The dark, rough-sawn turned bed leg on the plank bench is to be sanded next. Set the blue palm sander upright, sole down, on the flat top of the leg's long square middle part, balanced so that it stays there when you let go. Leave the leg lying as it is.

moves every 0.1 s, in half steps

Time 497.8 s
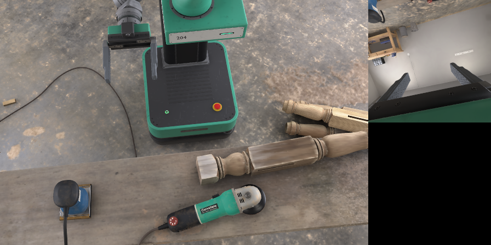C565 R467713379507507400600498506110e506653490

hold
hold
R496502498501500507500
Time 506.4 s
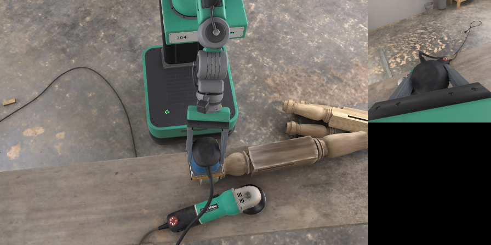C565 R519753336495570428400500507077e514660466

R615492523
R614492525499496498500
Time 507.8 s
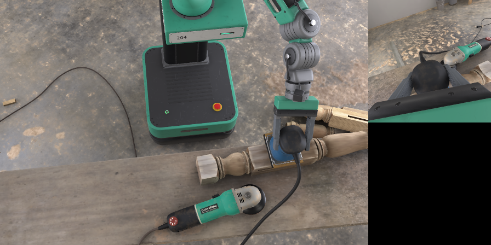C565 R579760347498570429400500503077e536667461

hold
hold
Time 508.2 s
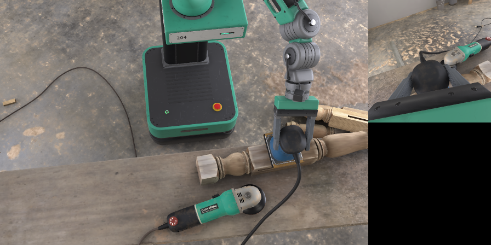C565 R579760347498570429400500503077e536667461

hold
hold
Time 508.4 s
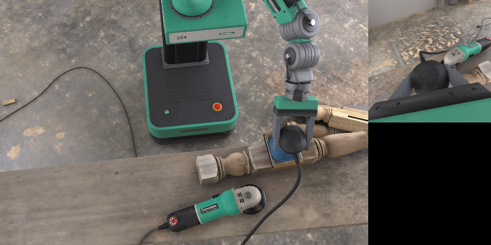C565 R579760347498570429400500503077e536667461

hold
hold
R501506502
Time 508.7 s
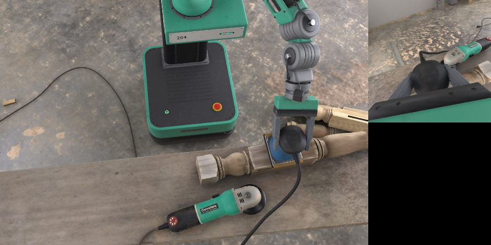C565 R579760347498570428400500503077e536667461

R501522502
R500532503
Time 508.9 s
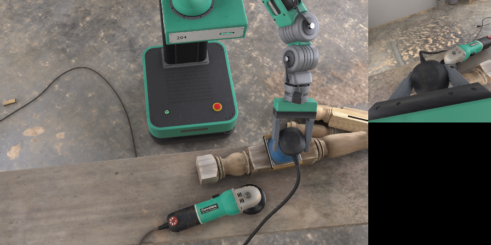C565 R579764347499570428400501503077e537668461

R500528503
R500518503
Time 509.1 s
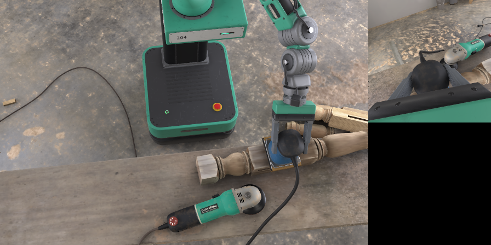C565 R579766346499570428400501503077e537670459

R499512506
R500506513
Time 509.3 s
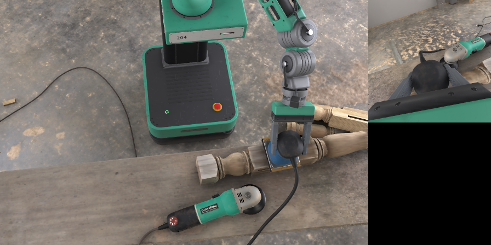C565 R579769347499570428400501502077e538671459

R500504523
R500504528
